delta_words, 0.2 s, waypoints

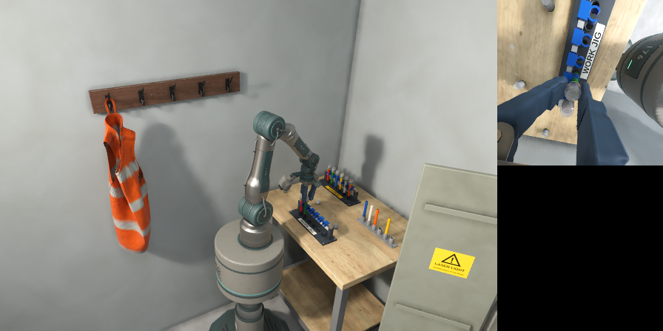R 296 1081 1558, -2 100 0, -89 -1 -45, 23. Base. Camera 1218, 0 49 87, 100 0 0

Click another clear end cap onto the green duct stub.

R down 14 near 1 tipaway 0 close 23 B500500500
